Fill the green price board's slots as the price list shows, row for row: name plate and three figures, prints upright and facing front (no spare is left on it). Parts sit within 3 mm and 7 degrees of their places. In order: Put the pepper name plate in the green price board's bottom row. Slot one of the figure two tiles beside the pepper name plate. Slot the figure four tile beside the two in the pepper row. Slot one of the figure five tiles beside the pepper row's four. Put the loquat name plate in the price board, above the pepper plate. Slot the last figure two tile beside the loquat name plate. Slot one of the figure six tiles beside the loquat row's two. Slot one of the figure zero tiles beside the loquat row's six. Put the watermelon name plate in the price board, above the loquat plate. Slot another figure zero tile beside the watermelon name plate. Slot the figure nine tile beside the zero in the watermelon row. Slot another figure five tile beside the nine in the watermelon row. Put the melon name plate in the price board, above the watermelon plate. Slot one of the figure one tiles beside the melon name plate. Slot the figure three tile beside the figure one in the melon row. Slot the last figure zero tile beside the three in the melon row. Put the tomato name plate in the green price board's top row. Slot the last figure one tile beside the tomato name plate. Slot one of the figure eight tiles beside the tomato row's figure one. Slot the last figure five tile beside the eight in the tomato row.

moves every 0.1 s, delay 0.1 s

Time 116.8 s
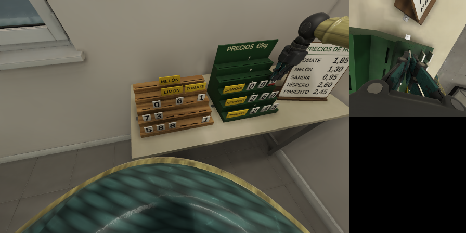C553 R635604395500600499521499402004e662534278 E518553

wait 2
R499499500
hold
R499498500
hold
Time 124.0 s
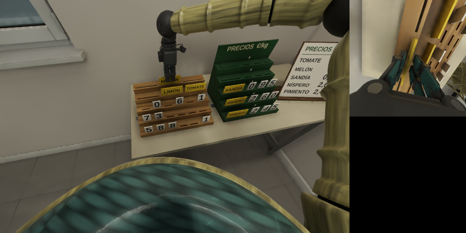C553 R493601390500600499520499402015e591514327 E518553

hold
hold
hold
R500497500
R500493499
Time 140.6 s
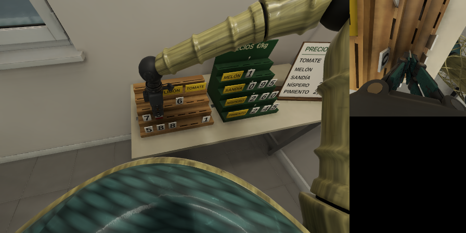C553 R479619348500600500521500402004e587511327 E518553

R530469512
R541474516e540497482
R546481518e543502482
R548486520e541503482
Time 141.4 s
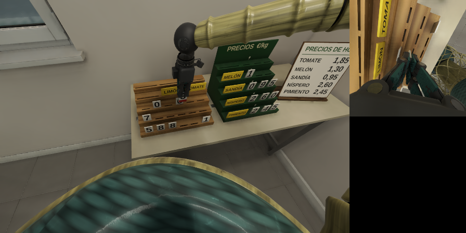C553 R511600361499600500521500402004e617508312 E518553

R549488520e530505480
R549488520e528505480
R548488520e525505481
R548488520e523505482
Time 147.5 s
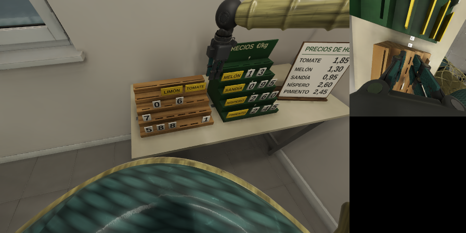C553 R539592380500600500520500402020e628512305 E518553

R446507484e470493519
R447507484e469494519
R446507483e467495519
R446506483e465495519
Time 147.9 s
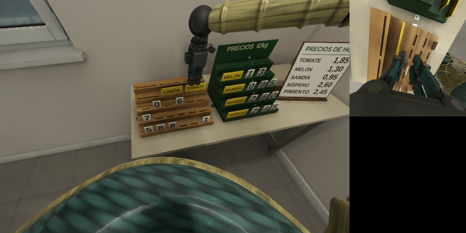C553 R519594374500600500520500402020e618509311 E518553

R446507483e463496518
R447508484e461496517
R447510484e460498517
R449513484e460501517
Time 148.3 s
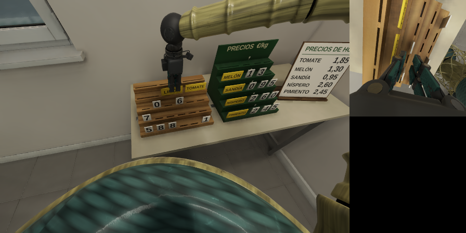C553 R496598366500600499520499402020e602507319 E518553

R458522487e465505516
R469529490e473510515
R484531495e484513512
R495529498e494513509
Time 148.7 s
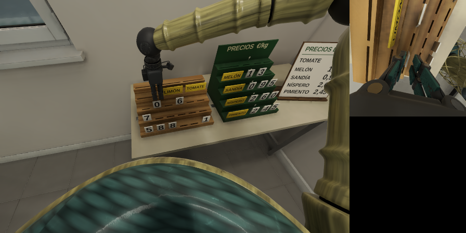C553 R477607361500600499520499402020e586509326 E518553

R500521499
R500513500
R500506501
hold
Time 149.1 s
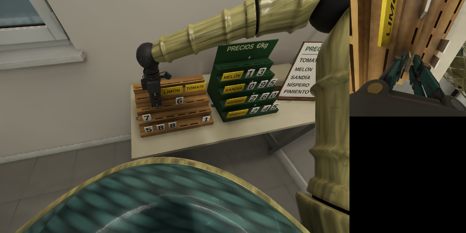C553 R476616360500600499521499402020e583513329 E518553

hold
hold
R500499500500500500480
hold
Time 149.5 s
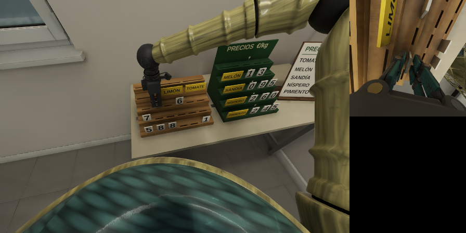C553 R476617360500600499520499402020e583513329 E518553

hold
hold
hold
R500495499
R500489500
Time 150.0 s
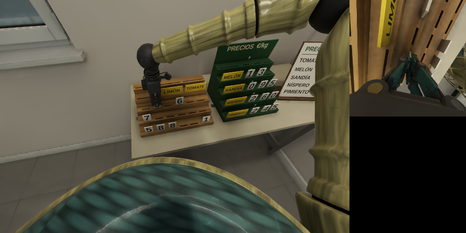C553 R476616360500600499520499402004e583513329 E518553

R501479500
R505472501e510490492
R517468505e521490488
R531467509e530490484
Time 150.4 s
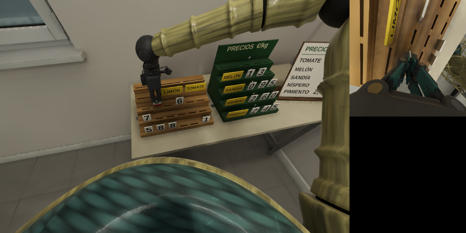C553 R477608360500600500520500402004e586509327 E518553

R541471513e537493482
R547478514e539497482
R549484515e539500482
R550487515e538501482
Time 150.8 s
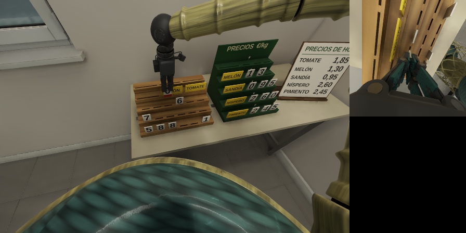C553 R493596365499600500521500402004e600506319 E518553

R551488515e536502482
R551488516e534503481
R550489516e532504481
R550490515e530505481
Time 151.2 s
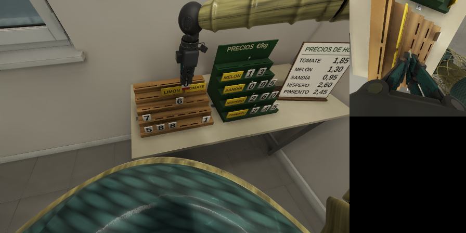C553 R515591372499600499521500402004e616508311 E518553

R551490515e529505481
R552490516e527505481
R551490516e525505482
R550491515e523506483
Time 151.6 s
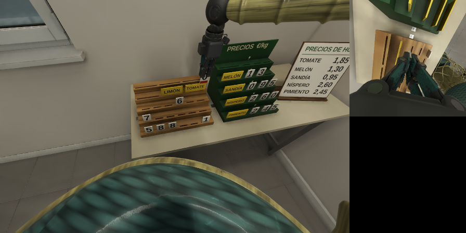C553 R537586379499600499521500402004e629510303 E518553

R550491515e521506484
R551491515e520507484
R551491516e518507485
R552492516e516507487
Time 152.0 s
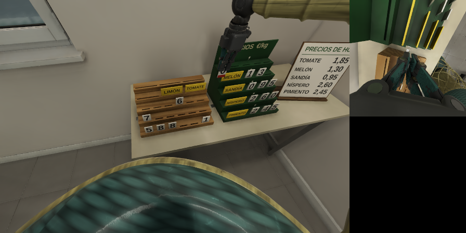C553 R559582385499600499521500402004e639513296 E518553

R551492516e514506488
R551492515e513506489
R550492515e511507491
R551493515e510507493
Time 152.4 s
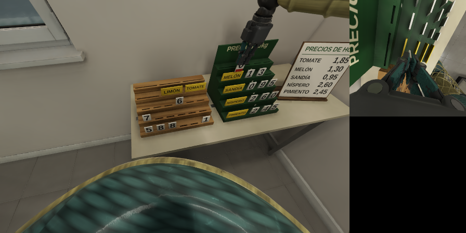C553 R582579392499600499521499402004e646516290 E518553

R551494516500500499500e508507495
R552494516e506506496
R551496516e505507498
R551499516e504508500
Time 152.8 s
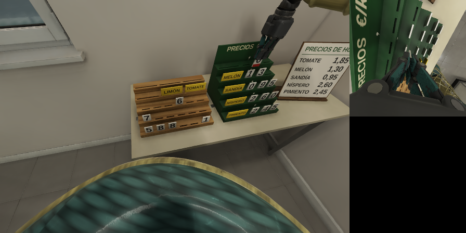C553 R604576399499600499521499402004e650520287 E518553

R549506515e504509501
R546514514e504512503
R535524511e505515503
R522530508e505516503
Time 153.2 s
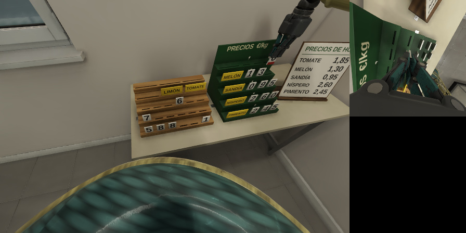C553 R626578405499600499521499402004e652524288 E518553

R510530504e505514502
R503525501
R500517500
R499510500
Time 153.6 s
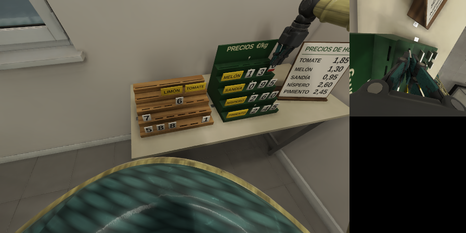C553 R632591407500600499520499402004e653530289 E518553

hold
R499501500
hold
hold
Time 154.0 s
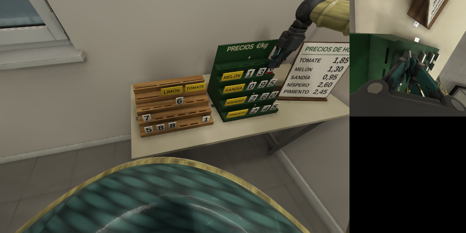C553 R632594407500600499521499402004e654531289 E518553

hold
R499500501
R499503501
R499507500
R500511499
R500512500500500500500
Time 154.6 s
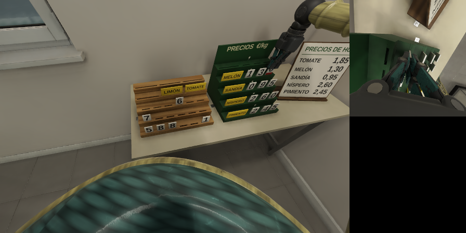C553 R632596408500600499521499402004e654531289 E518553

R500508500
hold
hold
R499500500500500500514
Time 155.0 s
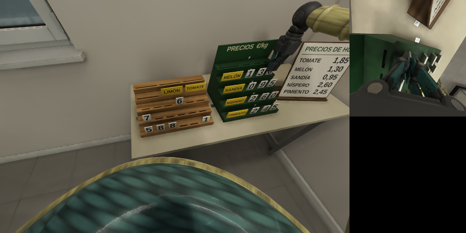C553 R632598408500600499521499402004e654533290 E518553

hold
hold
hold
R499497500
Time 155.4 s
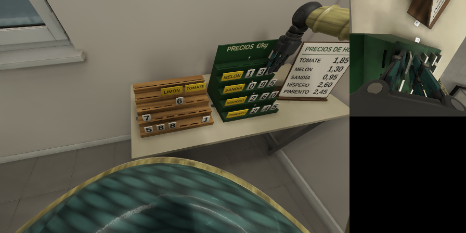C553 R632599408500600499521499402020e654533290 E518553

R499492500
R499484500e499497499
R497476499e498494499
R489475497
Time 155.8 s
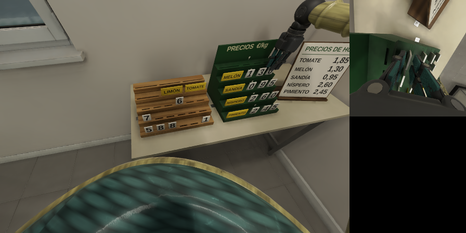C553 R632594408500600499521499402020e654531289 E518553

R474480495
R460488492
R451496489e495492502
R448500488e495494503
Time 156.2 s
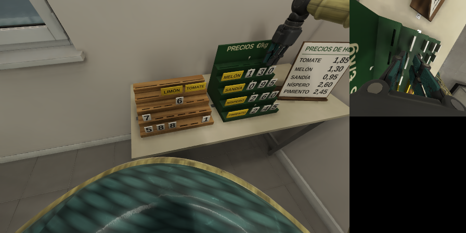C553 R620587405500600499521499402020e652526289 E518553

R447502488e494494505
R446502489e491492507
R446503489e490493508
R446503488e488493510
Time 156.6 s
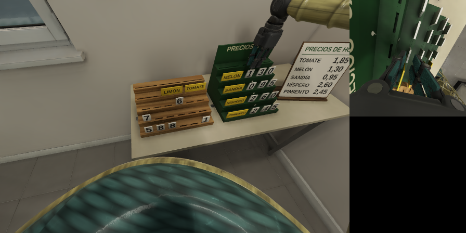C553 R597588400500600499521499402020e649523291 E518553

R447503488e487493511
R446503489e485493513
R446503489500500501500e484493514
R446503489e482493515
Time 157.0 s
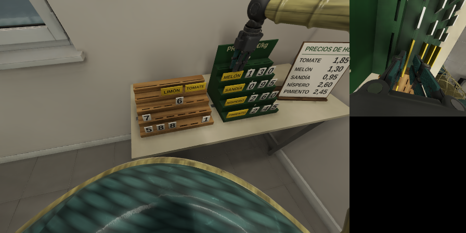C553 R574589395500600499521499402020e643520296 E518553

R447503488e481493515
R447503488e479493516
R447503489e477493517
R447505488e476495518
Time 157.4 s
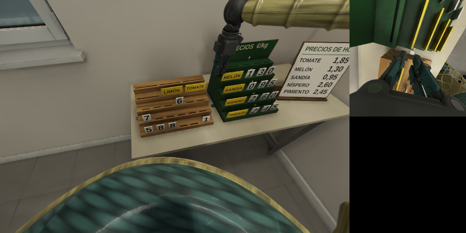C553 R551591390500600499521499402020e635516303 E518553

R448509488e474496519
R455517490e477500518
R466525493e483506516
R480530496e491511513
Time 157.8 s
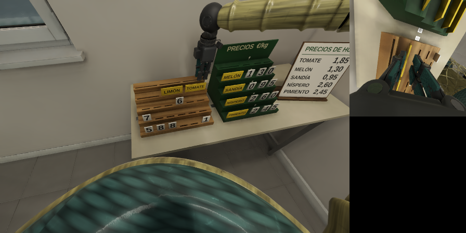C553 R530596385500600499521499402020e624514311 E518553

R492529498e497512509
R499523499e501510505
R500515500e501507503
R500508500
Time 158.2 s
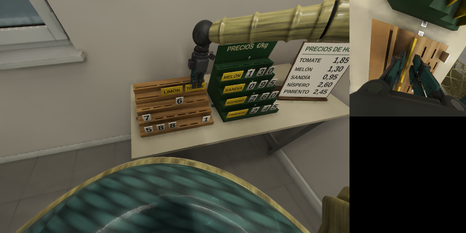C553 R527608384500600499521499402020e621519315 E518553

hold
R500501500
hold
hold
R500500500500500500480
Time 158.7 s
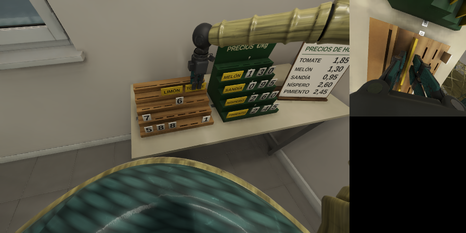C553 R527609385500600499521499402020e621520316 E518553

hold
hold
hold
R500497500
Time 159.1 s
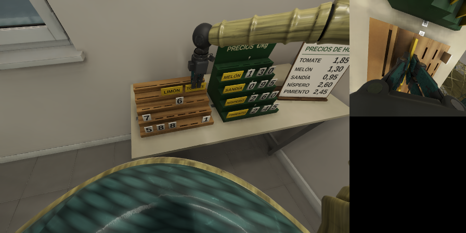C553 R527609385499600499521499402004e621520316 E518553

R500493500
R500486500
R500477500e501491495
R503468502e503489492
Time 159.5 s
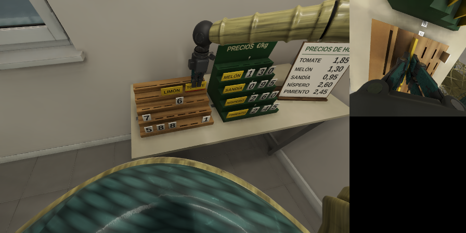C553 R527606385500600499521499402004e621518315 E518553

R510461505e504486489
R519461510e507488487
R529466515e511493487
R537473519e514498488
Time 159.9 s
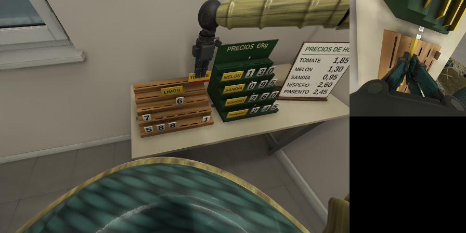C553 R531591387499600499521500402004e623513310 E518553

R542479521e514500490
R543482522e512501491
R542483522e511502492
R541483521e509502493
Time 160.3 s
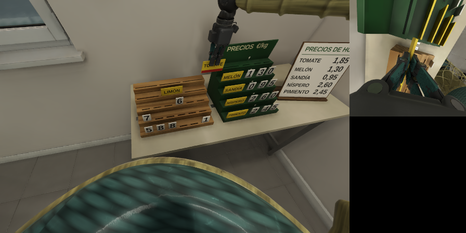C553 R549581396499600499521499402004e629513306 E518553

R541484521e507502495
R537491519e506504497
R531501516e506507499
R522510512
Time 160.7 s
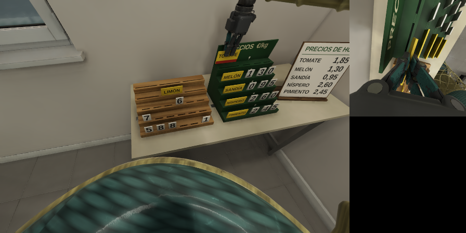C553 R566575405499600499521499402004e632515304 E518553

R512517507
R504517502
R501512500
R500506500
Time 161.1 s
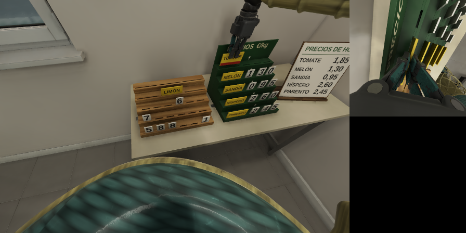C553 R573581408499600499521499402004e634518304 E518553

hold
hold
hold
hold
R500501500
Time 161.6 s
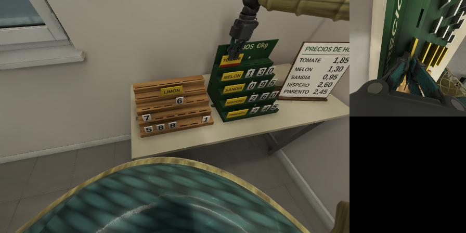C553 R573582408499600499521499402004e634519304 E518553

R500504500
R499507499
R499510499e502506502
R500512500e502508503
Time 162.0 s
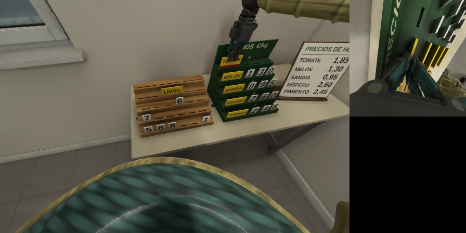C553 R573585408499600499521499402004e634519304 E518553

R500508500
hold
hold
R499500500
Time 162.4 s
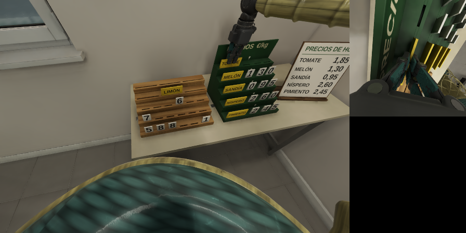C553 R573587408499600499521499402004e635521305 E518553

hold
hold
R500500500499500500514
hold
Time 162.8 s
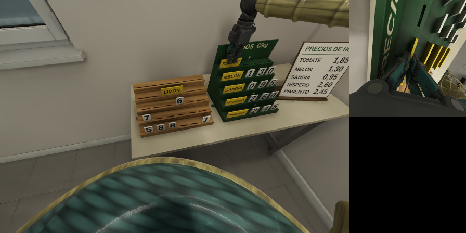C553 R573587408499600499521499402004e635521305 E518553

R499500500500500500500
hold
R500496499
R500492500
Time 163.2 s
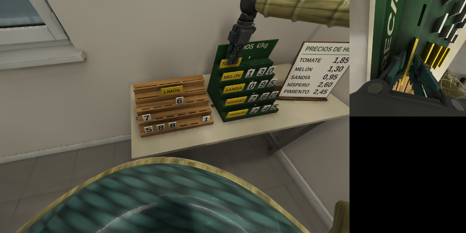C553 R573587408499600499521499402020e635521305 E518553

R500485500
R499476499
R496474493e499490495
R491481484e503491492
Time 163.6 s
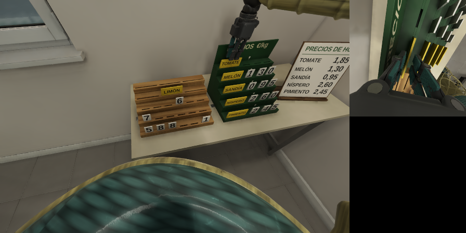C553 R573580407499600499521499402020e634518304 E518553

R486496475e508493488
R481511467e511497487
R478523461e513501488
R478527459e513502488
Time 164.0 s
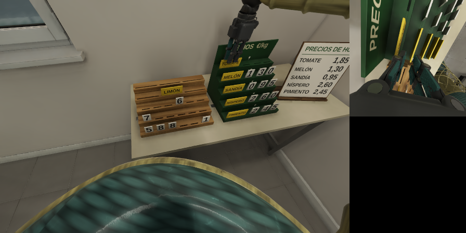C553 R566580396500600499521499402020e637515300 E518553

R478529459e511503490
R478529459e509504492
R478529460e508503494
R477529460e506503496
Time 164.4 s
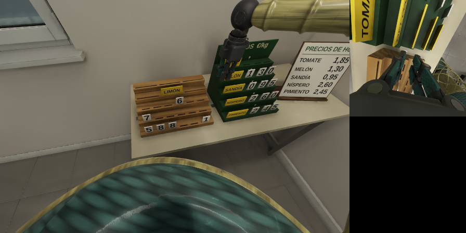C553 R557593378500600499521499402020e641516295 E518553

R477529459e504504498
R478529459500500500500e503504499
R479531460e501505502
R479533462e499506506
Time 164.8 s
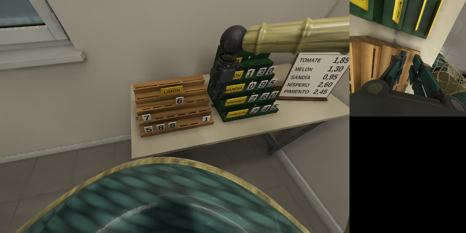C553 R547605360500600500521500402020e643517294 E518553

R482536469e498509509
R487539477e497514512
R492539486
R497532494
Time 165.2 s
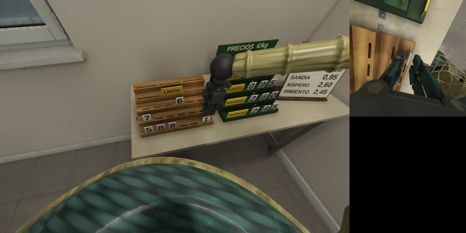C553 R541622348500600499520499402020e642521298 E518553

R499524498
R499515500
R500509500
R500503500e504506500
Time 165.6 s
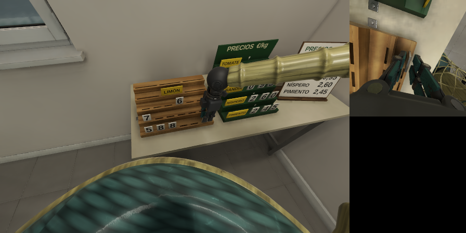C553 R540631347500600499521499402020e641525302 E518553

Re502504500
hold
hold
R500500500500500500480
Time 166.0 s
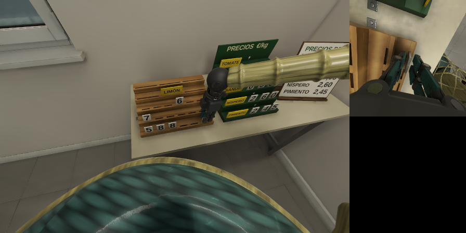C553 R540631347500600499521499402020e641527302 E518553

R500500500
hold
hold
hold
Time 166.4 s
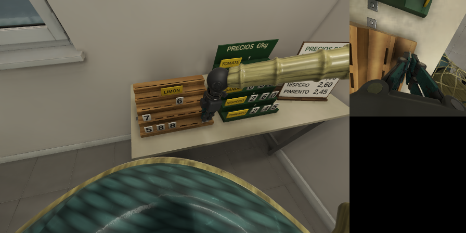C553 R540631348500600499521499402004e641526302 E518553

hold
R500497500
R500492500
R500484500
R500475500e503489491
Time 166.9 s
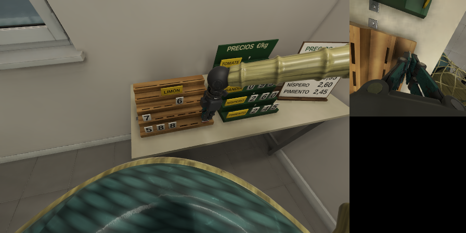C553 R540629347500600499521499402004e641526301 E518553

R503464502e505486486
R508455506e507482481
R516454511e510484479
R525458517e513489478
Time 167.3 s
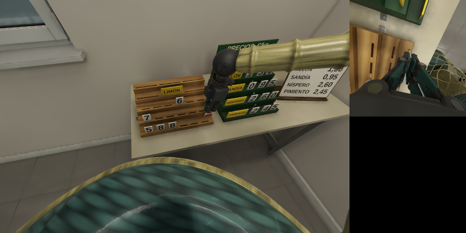C553 R543613349500600500521500402004e643519295 E518553

R533466524e513495480
R536471529e512499483
R536475532e509500488
R536477534e506500492
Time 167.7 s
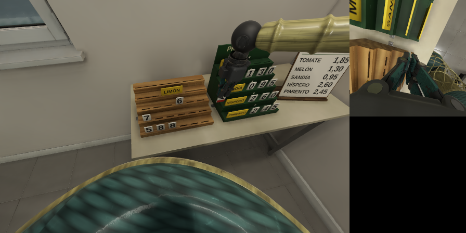C553 R557598360499600499521499402004e649517287 E518553

R535478536e503500496
R534478537
R533479538e498500503
R532479539e496501507
